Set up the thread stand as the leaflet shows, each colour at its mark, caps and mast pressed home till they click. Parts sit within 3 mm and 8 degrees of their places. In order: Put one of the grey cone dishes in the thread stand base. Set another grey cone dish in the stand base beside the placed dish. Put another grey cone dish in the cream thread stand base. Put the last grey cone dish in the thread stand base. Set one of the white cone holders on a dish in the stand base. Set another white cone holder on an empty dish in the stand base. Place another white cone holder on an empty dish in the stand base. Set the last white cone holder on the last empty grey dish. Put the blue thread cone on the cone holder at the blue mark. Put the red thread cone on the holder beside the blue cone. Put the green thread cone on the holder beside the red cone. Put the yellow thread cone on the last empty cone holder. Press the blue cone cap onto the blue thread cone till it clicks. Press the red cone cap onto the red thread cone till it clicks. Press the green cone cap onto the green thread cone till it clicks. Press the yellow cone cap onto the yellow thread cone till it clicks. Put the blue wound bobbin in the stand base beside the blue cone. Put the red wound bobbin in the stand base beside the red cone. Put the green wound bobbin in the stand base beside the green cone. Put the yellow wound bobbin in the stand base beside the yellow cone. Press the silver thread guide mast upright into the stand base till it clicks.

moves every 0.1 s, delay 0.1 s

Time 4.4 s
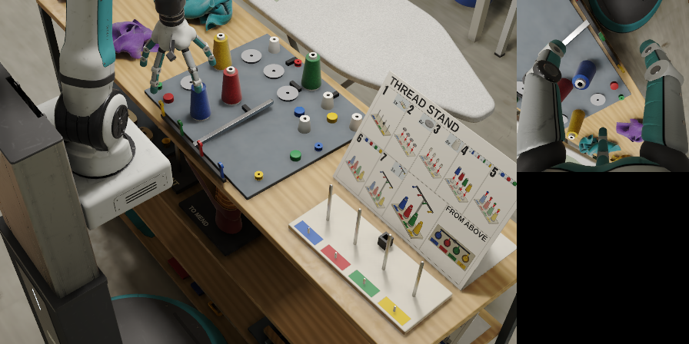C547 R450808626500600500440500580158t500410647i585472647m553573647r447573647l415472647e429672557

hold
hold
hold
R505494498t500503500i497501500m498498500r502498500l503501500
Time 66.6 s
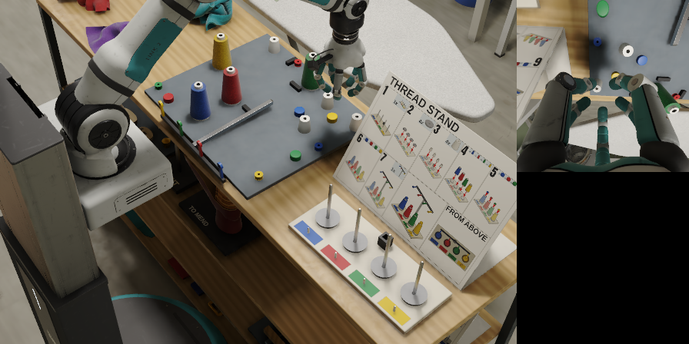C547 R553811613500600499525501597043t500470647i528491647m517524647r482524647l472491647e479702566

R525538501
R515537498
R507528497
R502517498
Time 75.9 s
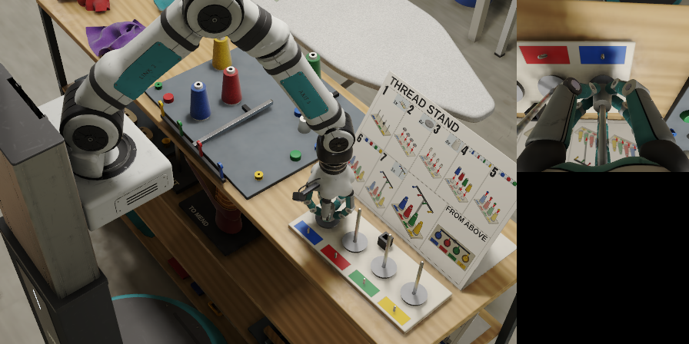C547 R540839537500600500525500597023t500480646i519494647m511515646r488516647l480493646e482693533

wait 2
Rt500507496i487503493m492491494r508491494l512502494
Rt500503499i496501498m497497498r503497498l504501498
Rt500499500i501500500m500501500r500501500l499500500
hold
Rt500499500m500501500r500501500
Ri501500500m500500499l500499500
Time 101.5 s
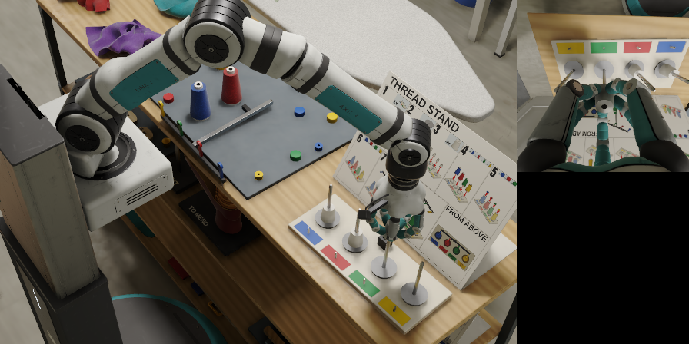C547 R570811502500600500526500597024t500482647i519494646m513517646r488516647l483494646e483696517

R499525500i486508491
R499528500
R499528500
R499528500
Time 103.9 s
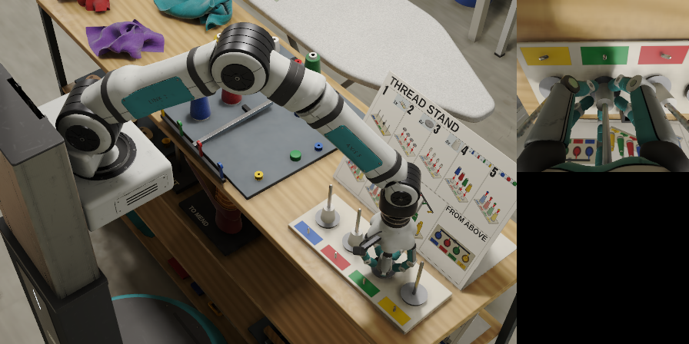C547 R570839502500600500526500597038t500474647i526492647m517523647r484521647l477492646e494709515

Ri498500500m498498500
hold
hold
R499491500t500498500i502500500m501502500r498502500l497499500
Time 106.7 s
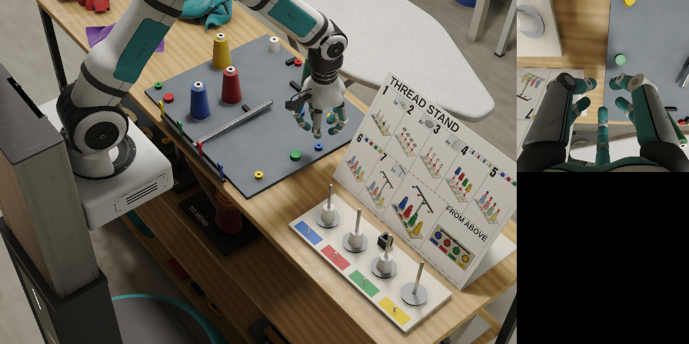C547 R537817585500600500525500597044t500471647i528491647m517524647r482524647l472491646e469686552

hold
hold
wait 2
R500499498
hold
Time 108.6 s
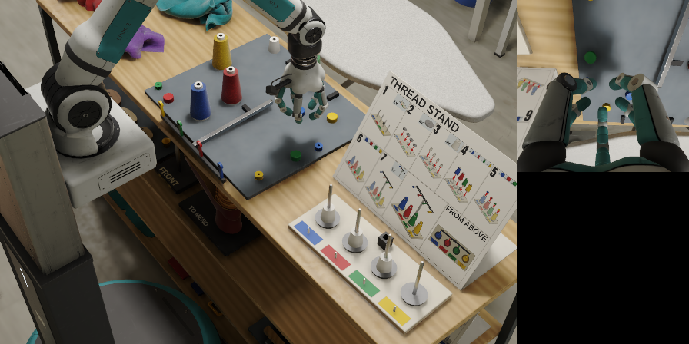C547 R527819600500600500525500597044t500471647i528491647m517524647r482524647l472491646e460687566

hold
hold
hold
hold
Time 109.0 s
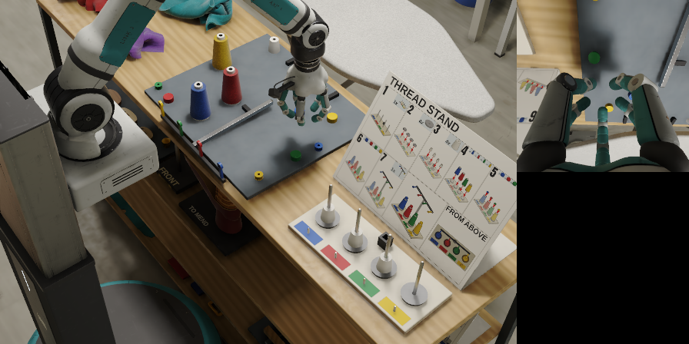C547 R528819598500600500525500597044t500471647i528491647m517524647r482524647l472491646e461687565

hold
R499493505
R497487513
R494487530
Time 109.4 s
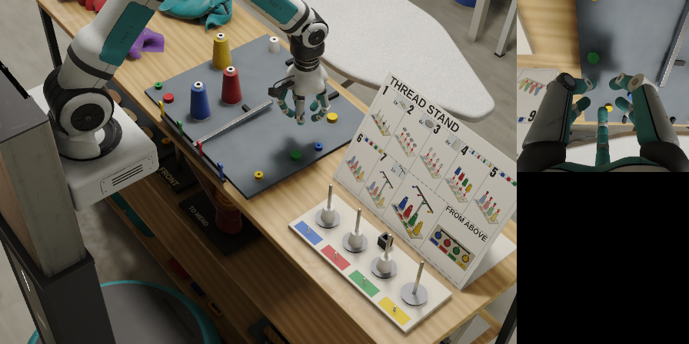C547 R528818599500600500525500597044t500471647i528491647m517524647r482524647l472491646e460687566

R491492544
R490497553
R490499556
R490502556
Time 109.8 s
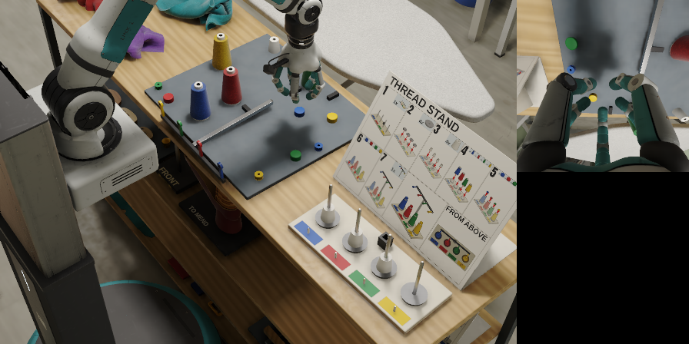C547 R524814620500600500525500597044t500471647i528491647m517524647r482524647l472491646e458689575

R490504555
R490505555
R490505555
R490506555
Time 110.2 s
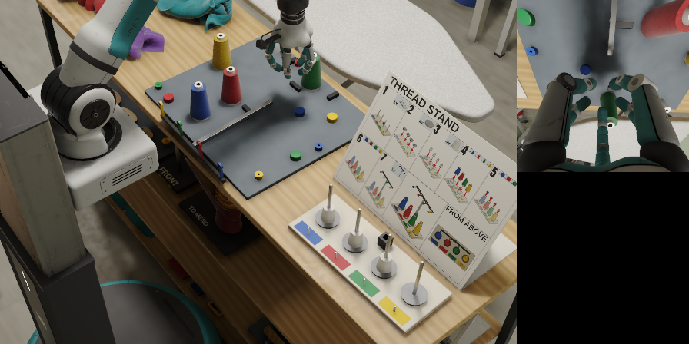C547 R521816641500600500525500597044t500471647i528491647m517524647r482524647l472491646e459695585

R491507555
R491508554
R490508554
R490510554
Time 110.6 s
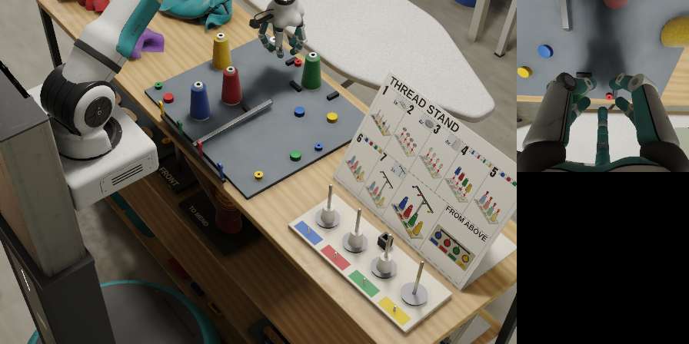C547 R517819665500600500525500597044t500471647i528491647m517524647r482524647l472491646e459707597

R491512552
R492515546
R493516538
R495515524
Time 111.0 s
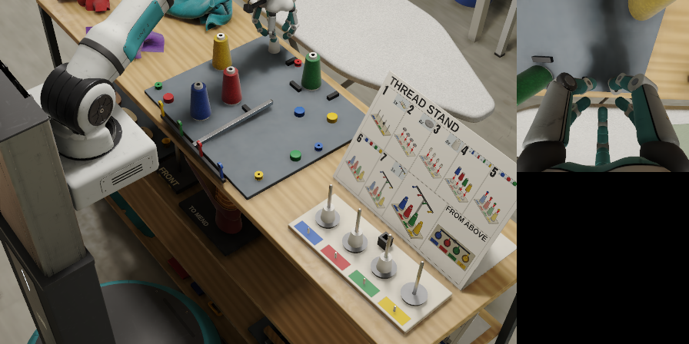C547 R513825688500600499525501597044t500471647i528491647m517524647r482524647l472491646e458725610

R498511511
R499505502
hold
hold
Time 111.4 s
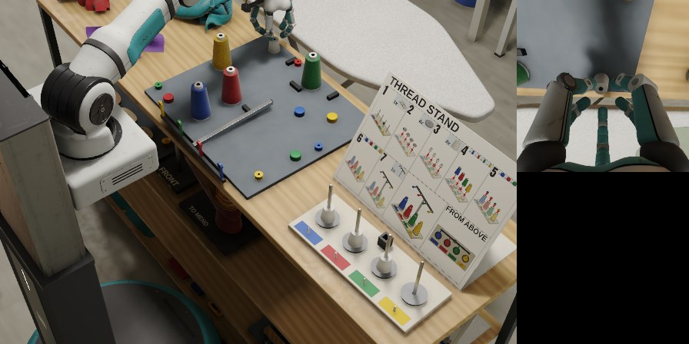C547 R511831695500600500525500597044t500471647i528491647m517524647r482524647l472491646e458735613

hold
R500499499
hold
hold
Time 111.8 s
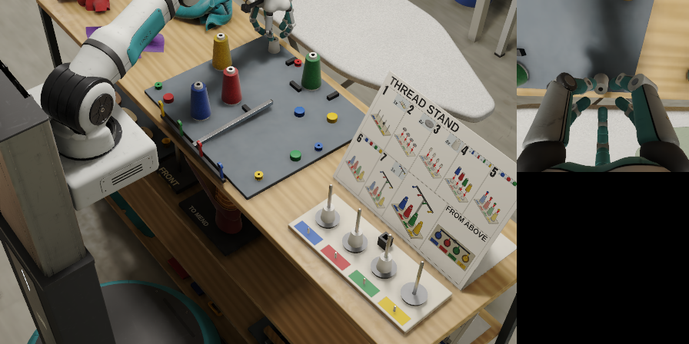C547 R511830695500600500525500597044t500471647i528491647m517524647r482524647l472491646e458735613

hold
R501506497
R501513496
R501520497
R500521498
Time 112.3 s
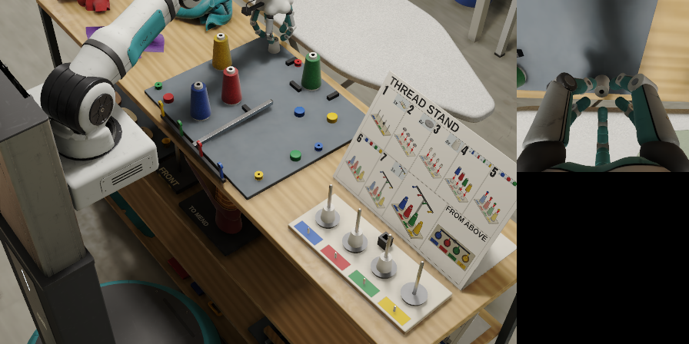C547 R512834694500600500525500597044t500471647i528491647m517524647r482524647l472491646e459738614

R500518498
R500511498
R500505498
hold
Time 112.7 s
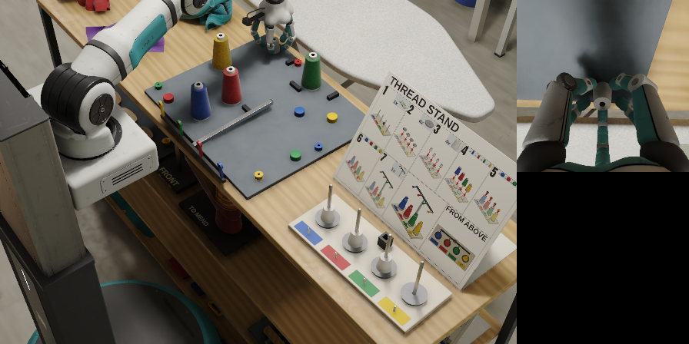C547 R512842694500600500525500597044t500471647i528491647m517524647r482524647l472491646e459742614

hold
Rt500503500i498500500m499498500r502498500l501500500
Rt500506500i495501500m497495500r503496500l504501500
Rt500506500r503496500
Rt500506500i495502500m497495500r503495500l504502500
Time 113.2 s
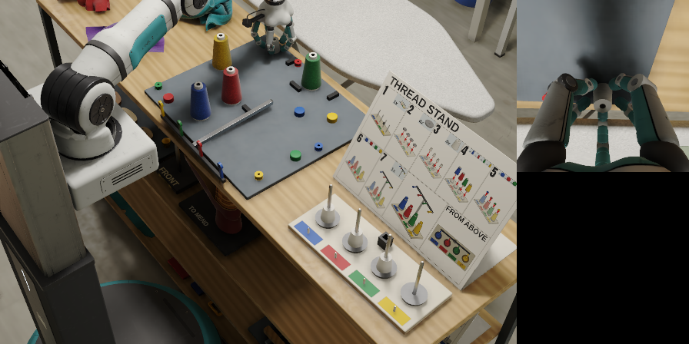C547 R512842694500600500525500597039t500473647i527491647m516523647r483523647l473491646e459742614

Rt500506500i495502500m496495500r503495500l504502500
Rt500506500i495502500m496495500r503495500l504502500
R499499499t500506499i495502499m496495499r504495499l505501500
Rt500501499i494502500m499499499r501499500l505501500
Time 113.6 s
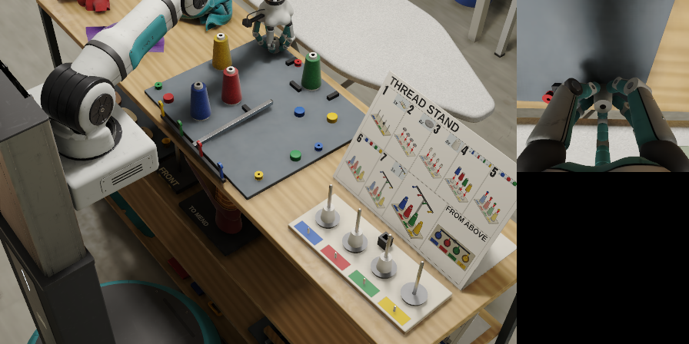C547 R512842694500600500525500597027t500480648i521493647m513518648r486518647l477493647e459742614

Rt500503499i499500500m498497499r502498499l501500500
Rt500508497i494502497m494492496r506493496l506502497
Rt500512495i488503493m491487493r509488493l511504494
Rt500514493i484505491m489484490r511485491l515505492
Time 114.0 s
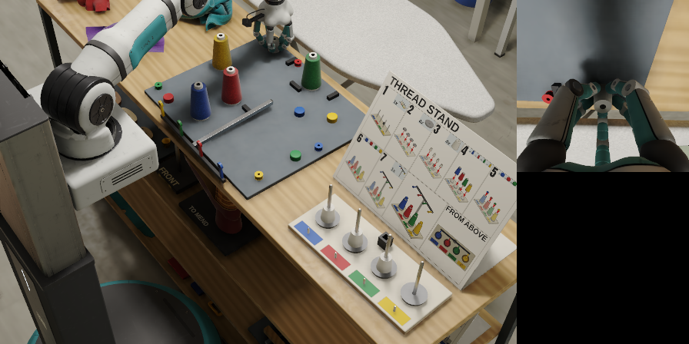C547 R512842694500600500525500597026t500481648i519494647m512518648r487517647l479493647e459742614

Rl514505492
Ri486504492r511486491
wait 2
R500490498
R500481495
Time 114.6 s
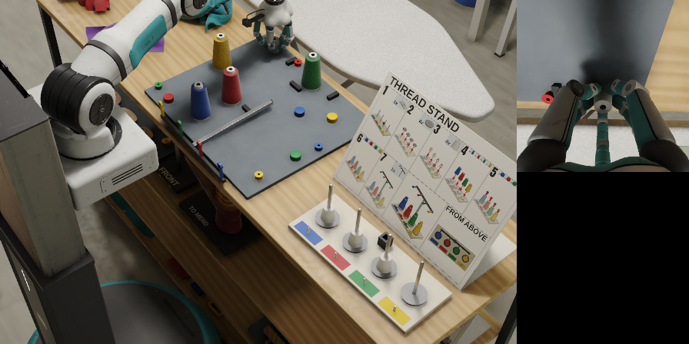C547 R512842694500600500525500597024t500482647i518495646m512517648r487516647l481493646e459742614

R503472484
R506469470
R509471457l512506493
R511477450
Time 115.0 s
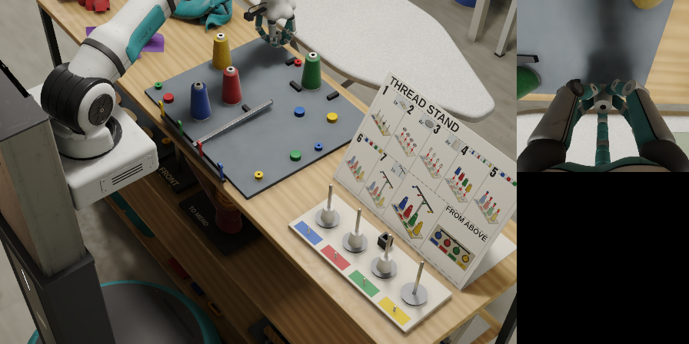C547 R514831686500600501525499597024t500482647i518495646m512517648r487516647l481494646e459729611

R512481447
R512484446
R513487445
R513488445
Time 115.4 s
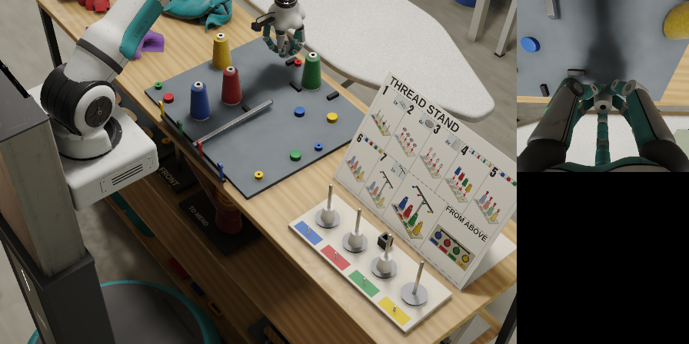C547 R519823664500600501525499597024t500482647i518495646m512517648r487517647l481494646e460710599

R514489445
R514490445
R515491445
R515492445
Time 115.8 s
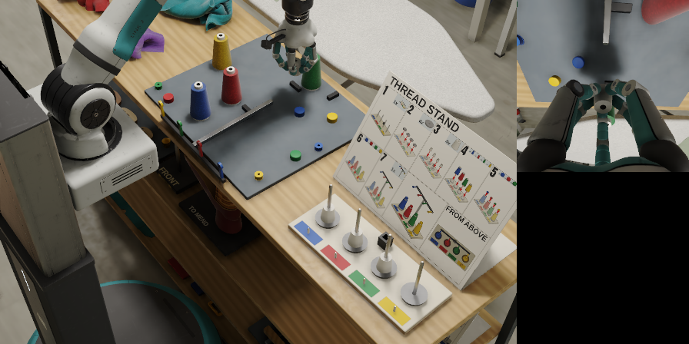C547 R526819638500600501525499597024t500482647i518495646m512517648r487517647l481494646e462697584

R515492445
R515492445
R516492445
R516493446
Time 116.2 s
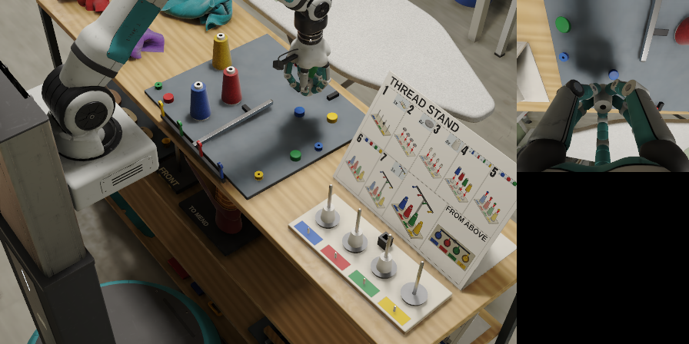C547 R533816615500600501525499597024t500482647i518495646m512517648r487517647l481494646e463691572

R516493446
R516492446
R517492446
R517492446
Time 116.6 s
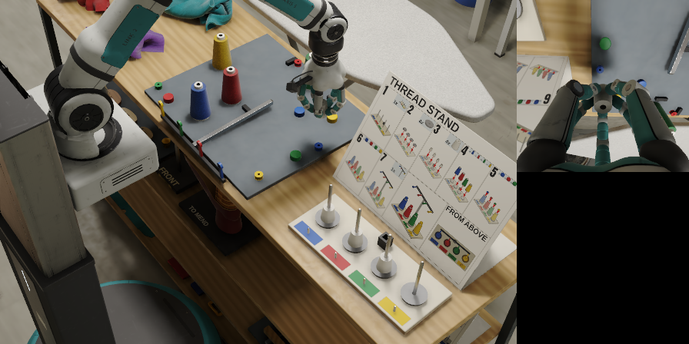C547 R540813592500600501525499597024t500482647i518495646m512517648r487517647l481494646e464689562

R518492446
R518492447i486503492m488486490r511486490l512507493
R518493447
R518493447
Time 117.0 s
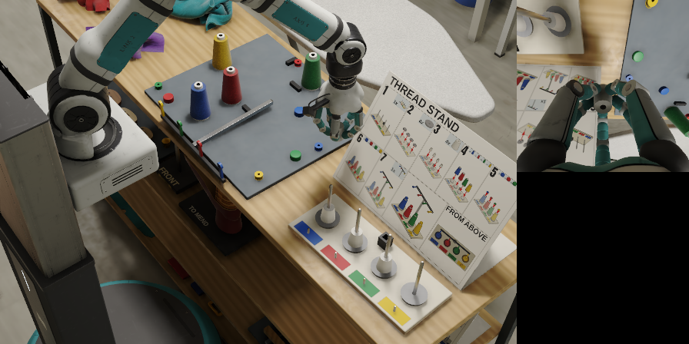C547 R547810572500600501525499597024t500482647i518495646m512517648r487517647l480494646e466688555

R518493447
R519492447
R519492447
R519492448
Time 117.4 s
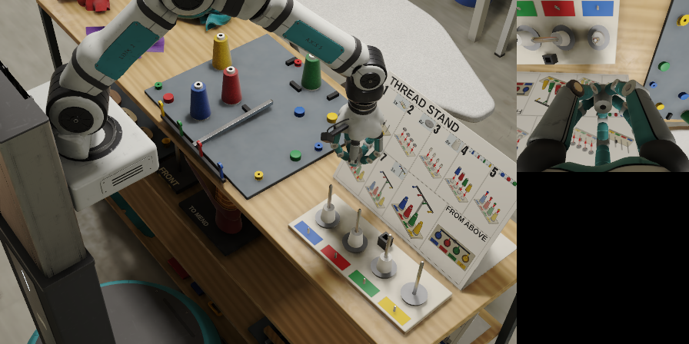C547 R556808549500600501525499597024t500482647i518495646m512517648r487517647l480494646e469690545

R519493448
R520493448
R521494448
R520494448
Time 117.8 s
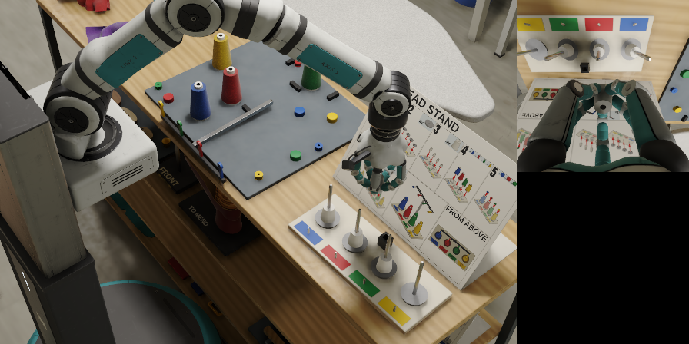C547 R566805524500600501525499597024t500482647i518495646m512517648r487517647l480494646e476696534

R520495448
R521495449
R522497449
R521499450
